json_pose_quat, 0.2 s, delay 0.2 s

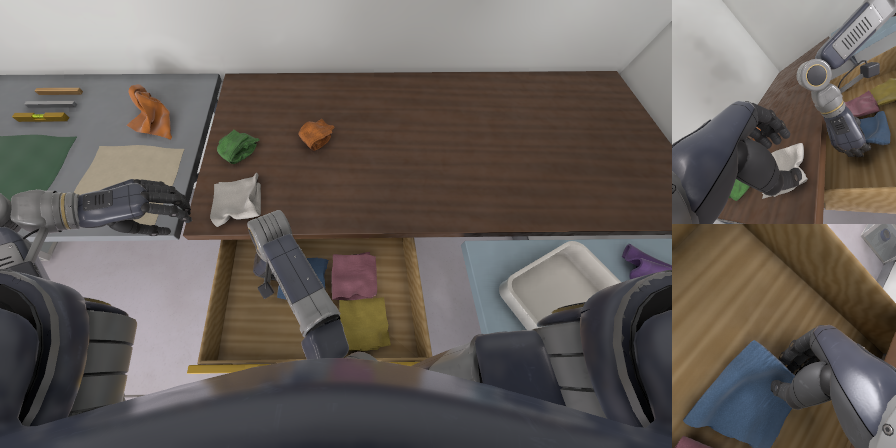R 303 133 706, 1 -46 -89, -1 89 -46, 13, tips 15 34 124, 21 62 126, 3 61 126, -13 63 122, -29 64 111. L 339 320 932, 16 -41 -90, -34 83 -43, 43, tips 15 -18 124, 21 -76 125, 4 -75 125, -12 -76 121, -28 -77 109. Base. Head 0 63. Camera 95 3 1413, 45 0 -89, 0 -100 0
{"right": {"position": [0.303, 0.133, 0.706], "rotation": [0.002, -0.003, 0.972, -0.236], "gripper": 0.013, "thumb": [0.015, 0.034, 0.124], "index": [0.021, 0.062, 0.126], "middle": [0.003, 0.061, 0.126], "ring": [-0.013, 0.063, 0.122], "little": [-0.029, 0.064, 0.111]}, "left": {"position": [0.339, 0.320, 0.932], "rotation": [0.039, -0.185, 0.957, -0.220], "gripper": 0.043, "thumb": [0.015, -0.018, 0.124], "index": [0.021, -0.076, 0.125], "middle": [0.004, -0.075, 0.125], "ring": [-0.012, -0.076, 0.121], "little": [-0.028, -0.077, 0.109]}, "base": [0.000, 0.000, 0.000], "head": [0.001, 1.101]}

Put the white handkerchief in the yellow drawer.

{"right": {"position": [0.303, 0.134, 0.707], "rotation": [0.002, -0.003, 0.973, -0.233], "gripper": 0.040, "thumb": [0.015, 0.019, 0.124], "index": [0.021, 0.075, 0.125], "middle": [0.004, 0.074, 0.125], "ring": [-0.013, 0.075, 0.122], "little": [-0.028, 0.076, 0.109]}, "left": {"middle": [0.004, -0.076, 0.125], "ring": [-0.012, -0.075, 0.121]}, "head": [0.000, 1.101]}
